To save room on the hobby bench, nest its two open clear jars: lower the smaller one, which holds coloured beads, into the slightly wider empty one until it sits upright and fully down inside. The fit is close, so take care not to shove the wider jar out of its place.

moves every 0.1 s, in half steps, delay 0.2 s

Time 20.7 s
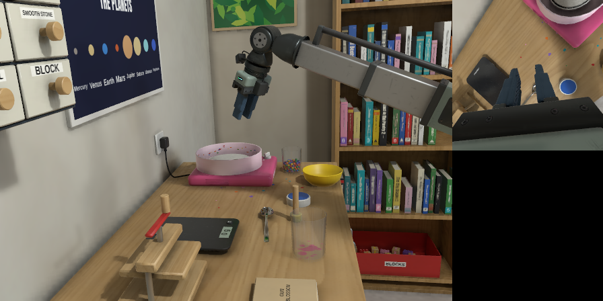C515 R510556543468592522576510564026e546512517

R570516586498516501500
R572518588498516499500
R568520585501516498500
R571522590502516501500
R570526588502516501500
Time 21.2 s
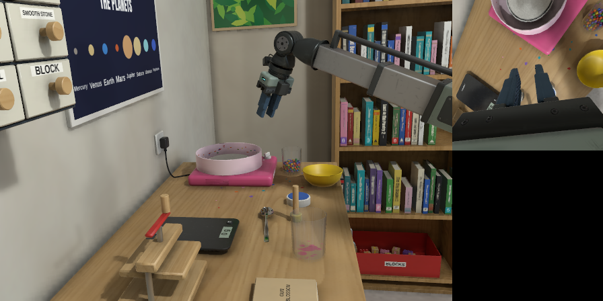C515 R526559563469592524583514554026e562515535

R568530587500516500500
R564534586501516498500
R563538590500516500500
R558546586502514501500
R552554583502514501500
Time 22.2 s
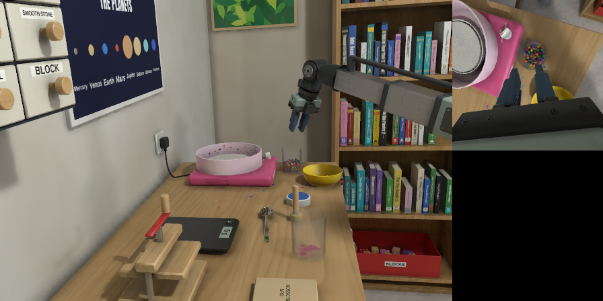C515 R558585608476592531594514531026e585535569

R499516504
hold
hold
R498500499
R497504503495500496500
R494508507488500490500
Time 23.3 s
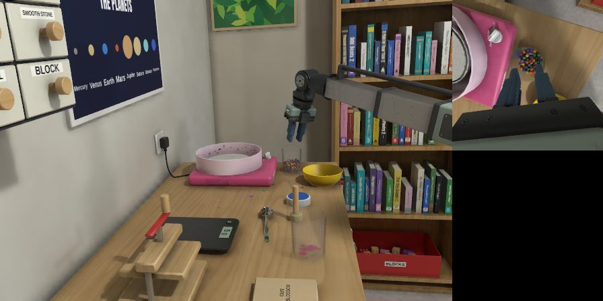C515 R556594613484596521595509529026e579542581

R497522503478500483500
R498526501486500490500
R500530500
R500532500498500499500
R500528500
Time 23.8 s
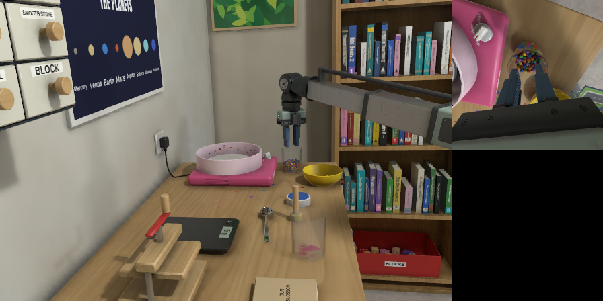C515 R554599614499600502596501528026e569546594

R500516500
hold
hold
hold
R500500500500500500515
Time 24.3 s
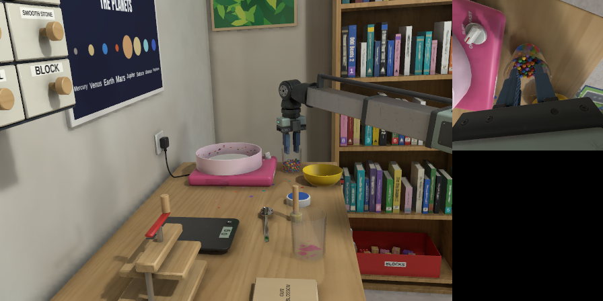C515 R554605614500600500596500528026e569550594

hold
hold
hold
hold
hold
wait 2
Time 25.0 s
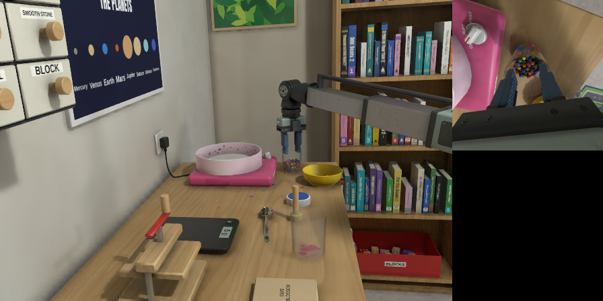C515 R554605614500600500596500528038e569550594

R500488500
R500466500
R500438500
R500412500
R499394498
R499392489
R499412477
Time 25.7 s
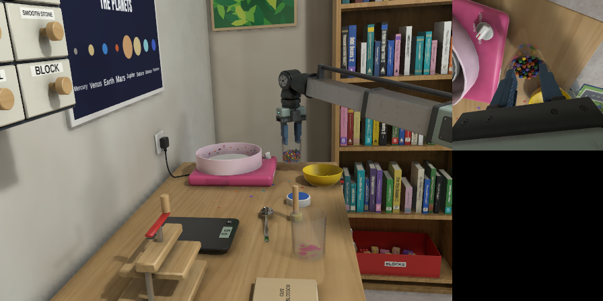C515 R554593614500600500596500528038e569540594

R498438466
R497470470
R498490485
hold
hold
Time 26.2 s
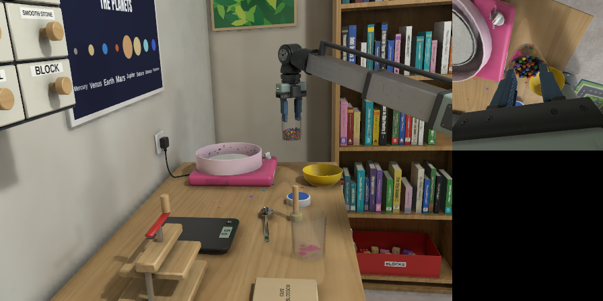C515 R554574608500600500596500528039e569523589

R499496477500496500500
R497492449500490500500
R492488414500488500500
R491488397500488500500
R492488383500488500500
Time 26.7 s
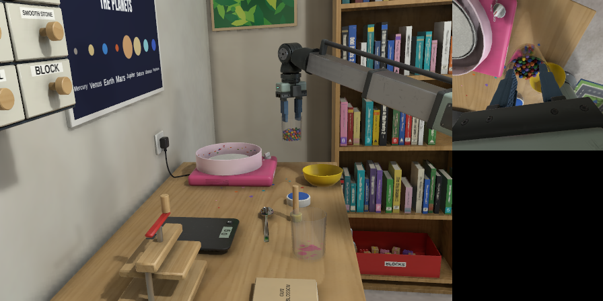C515 R553573603500600500595500531039e568522584

R493492385500488500500
R492496383500488500500
R491498384498486499500
R492498383498486499500
R491498384500486500500
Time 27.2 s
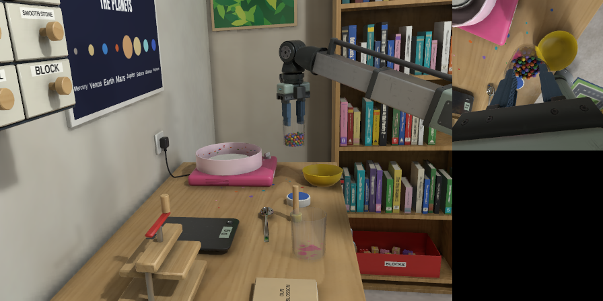C515 R551571575500600501591500541039e567521557

R491498384500486500500
R490500382500484500500
R492500383498484499500
R492500383498482499500
R491498384500482500500
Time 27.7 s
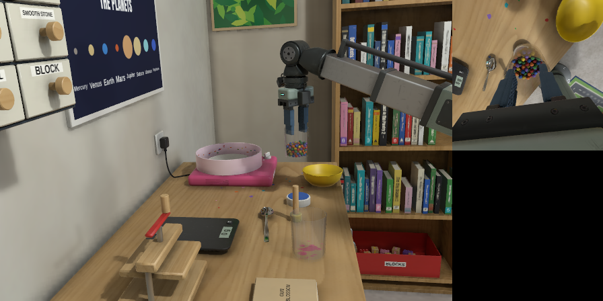C515 R548571544500600501585500553039e566521529

R492500383500482500500
R491500384498482501500
R490500382498480501500
R491500384500480500500
R490500380500480500500
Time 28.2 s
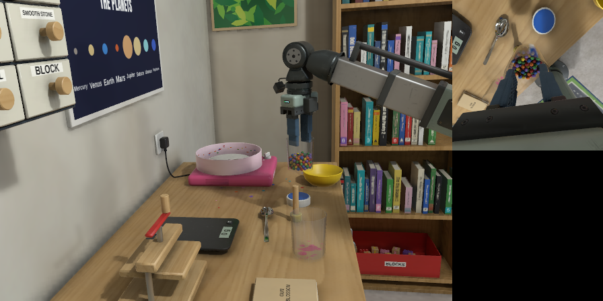C515 R545571514500600500575500566039e566522502

R491504384498480499500
R492506383498478499500
R491508384498478499500
R492510387500478500500
R492510408500482500500
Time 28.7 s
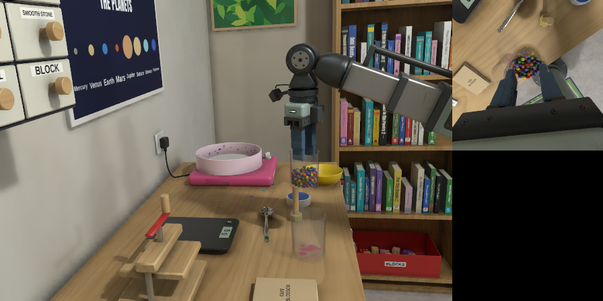C515 R542572484500600500562499578039e564523476

R494508436498488501500
R497504468498494501500
hold
hold
hold
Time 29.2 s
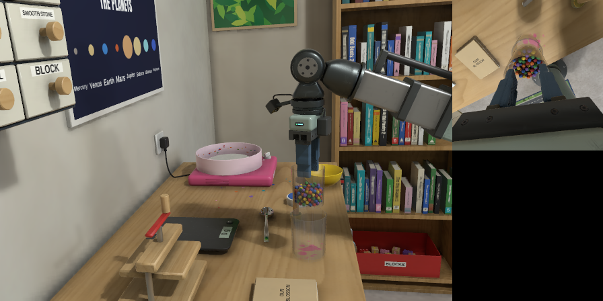C515 R541574464500600500551500586039e564525459

hold
hold
hold
hold
hold
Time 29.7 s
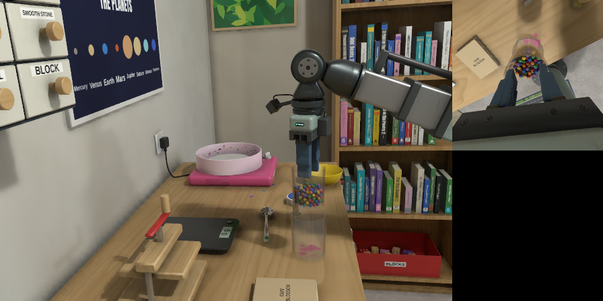C515 R541574463500600500551500586039e564525459

hold
hold
hold
hold
hold
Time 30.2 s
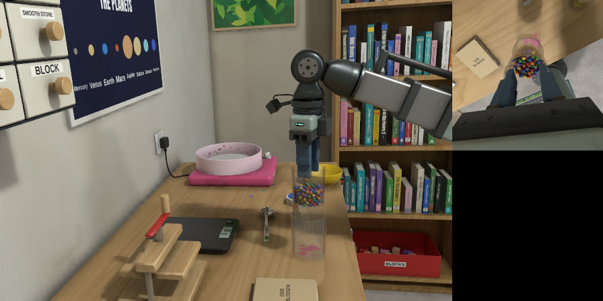C515 R541574463500600500551500586039e564525459

hold
hold
R499514502
R499528502
R499532502
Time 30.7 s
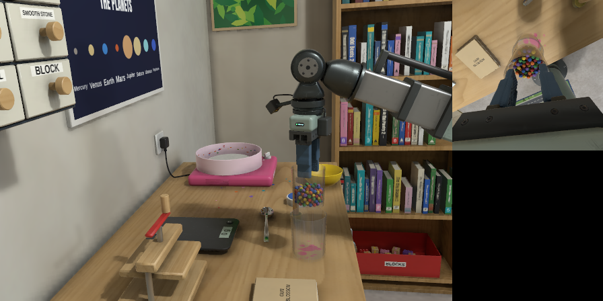C515 R541574463500600500551500586039e564525459

R500528500
R500526500
R500528500
R500538500
R500546500
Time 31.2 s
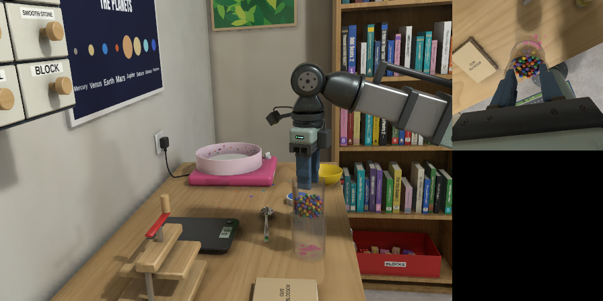C515 R541581463500600500551500586039e564532459

R500552500
R500554500
R500550500
R501542502498500501500
R501530502495500503500
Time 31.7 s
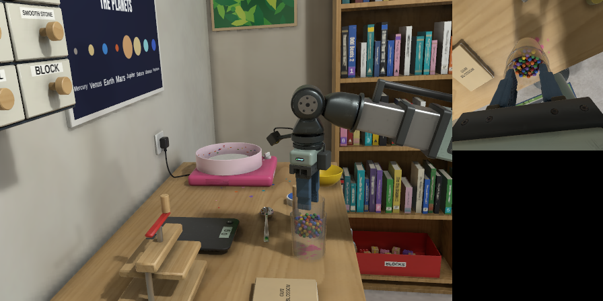C515 R541594464500600500551500586039e565542459

R501520502
hold
R500502500
hold
hold
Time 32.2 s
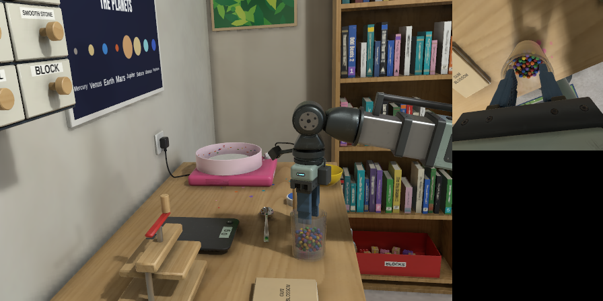C515 R541601464499600498551503586039e566549461

R499496498502502499500
R499494498505508497500
R499494498505520497500
R500494500501532498500
R500500500500532500500
R500506500500524500500
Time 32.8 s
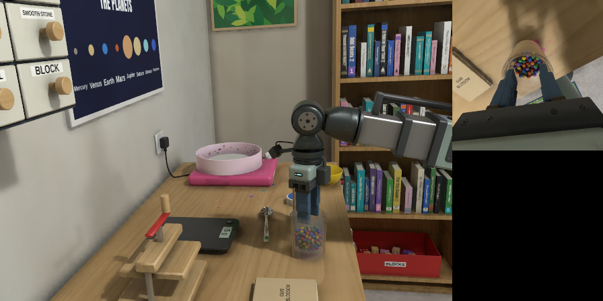C515 R541600463500600501559499581039e565548459

R500514500500512500500
R500516500
R500516500
R500512500
R500510500
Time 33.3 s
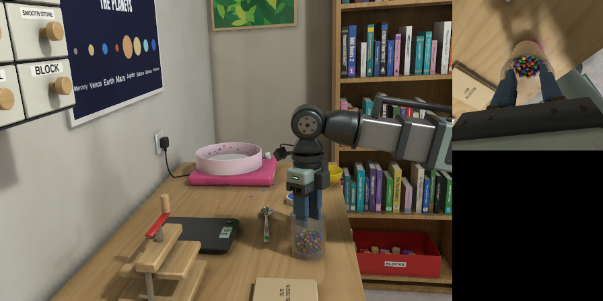C515 R541603464500600500570500572039e565550459

R500508500
R500508500
hold
hold
R500508500500500500490
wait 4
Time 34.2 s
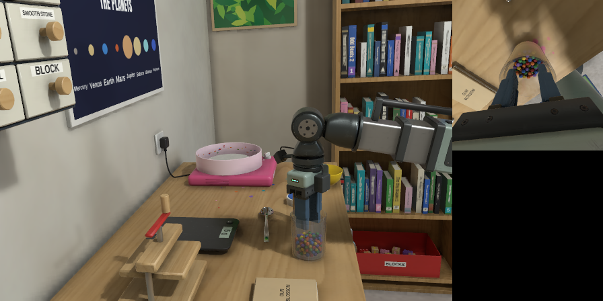C515 R541605464500600500570500572031e565551459

R500500500
R500494500
R500482500
R500464500
R500450500
R500448500
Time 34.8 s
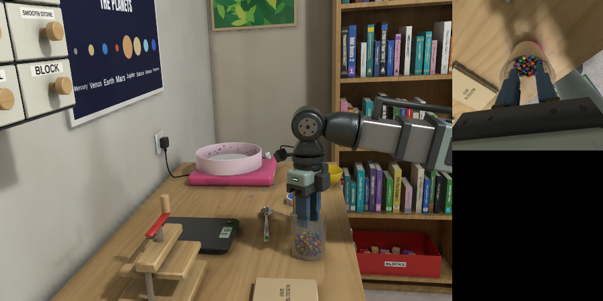C515 R541603464500600500570500572029e565551459

R500458500
R500478500
R500490500
hold
hold
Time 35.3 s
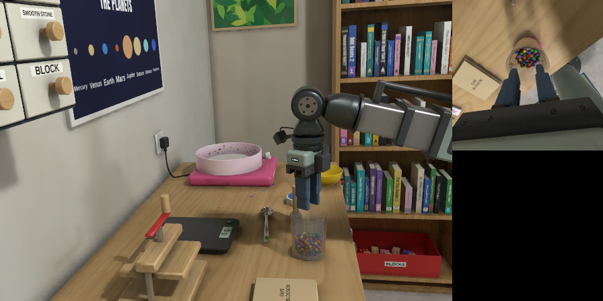C515 R541593464500600500570500572029e565542459

hold
R498482499500500506540
R496460501502500513540
R496440501505502525540
R491432502505502531540
R491426502506500535540
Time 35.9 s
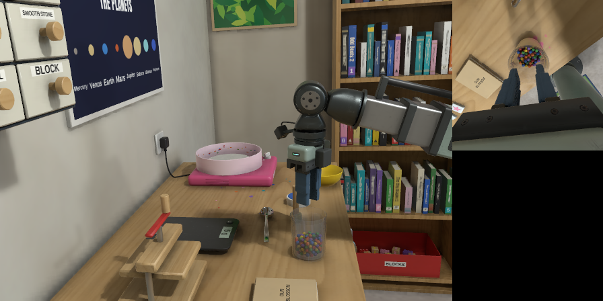C515 R540589464496600501570503572032e566538459

R491426502506500535540
R494436500504500528535
R496450501503500518500
R496472501502500509500
hold
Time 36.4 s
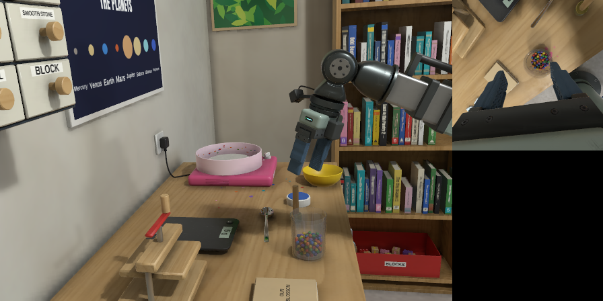C515 R538571464469595506567518572077e579526456

R500500500
hold
hold
hold
hold
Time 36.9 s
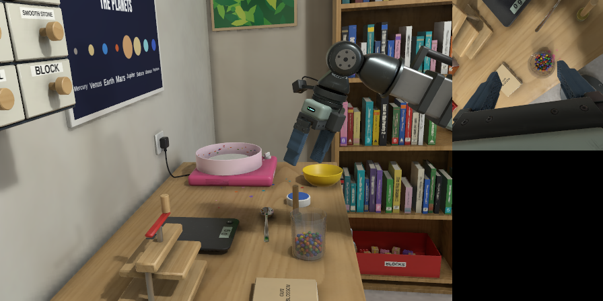C515 R538567464465593506567520572094e581524456

hold
hold
hold
hold
hold
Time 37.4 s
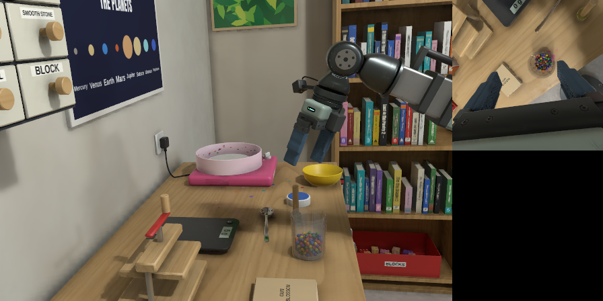C515 R538567464465593506567520572094e581524456

done
